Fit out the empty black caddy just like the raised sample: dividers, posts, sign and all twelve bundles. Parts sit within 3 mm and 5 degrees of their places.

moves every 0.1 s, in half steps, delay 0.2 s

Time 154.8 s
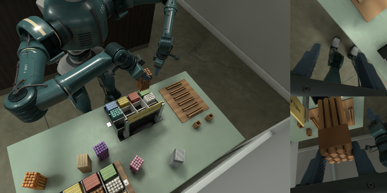C557 R517653378554578530451502587042e429617315 L544712438500600501462501408060e548631507

R498568502e500524498
R498568500
R498568500
R498568500
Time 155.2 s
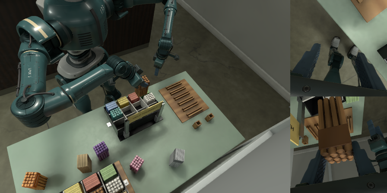C557 R517668380554579530449502586042e430624314 L544712438500600501462501408060e548631507

R500568500
R500568500
R500568500
R500568500
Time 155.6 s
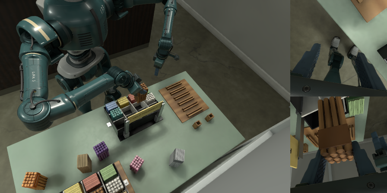C557 R517685379554579530449502586042e430634314 L544712438500600501462501408060e548631507

R500578500e505538507
R500584500e505542509
R500584500e503542508
R498578500e503542510
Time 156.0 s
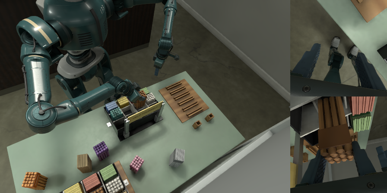C557 R517699379554579530449502586042e431640315 L544712438500600501462501408060e548631507

R500558500e501532508
R500538500e499524506
R500518500e500510502
Re498504500
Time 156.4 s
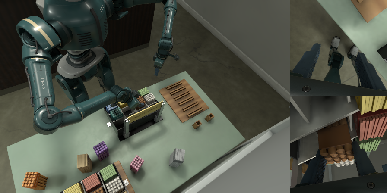C557 R517714379554579530449502586042e431648317 L544712438500600501462501408060e548631507

R498500500500500500500
hold
hold
R500496500
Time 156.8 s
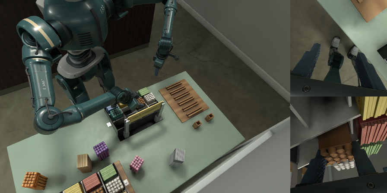C557 R517715379554578530449502586042e431650317 L544712438500600501462501408060e548631507

R500494498
R500494498
R498498498502500500500
R498500500
R500504500
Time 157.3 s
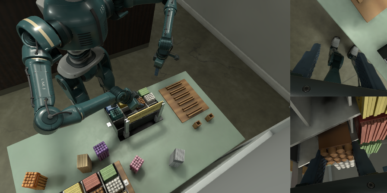C557 R517715379554579530449502586042e431649317 L544712438500600501462501408060e548631507

R500504500
R500504500500500500513
hold
hold
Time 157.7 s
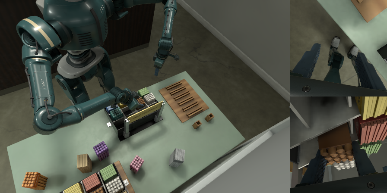C557 R517715379554578531449501586042e431650317 L544712438500600501462501408060e548631507

hold
R500496500
R500474500
R498448498e499468492
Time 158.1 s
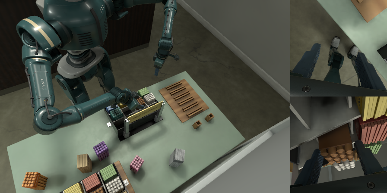C557 R517715379554578531449501586055e431650317 L544712438500600501462501408060e548631507

R495424493498500502500e493448485
R483416484498498504510e483440484
R460440460495492508500
R434474437493490513500
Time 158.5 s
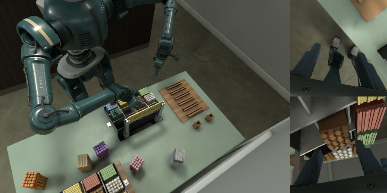C557 R516703378553579530449501586055e429640314 L544712438500600501462501408060e548631507

R421494424490488515500
R417504421490486515500
R417508421488486517500
R418506420488488517500
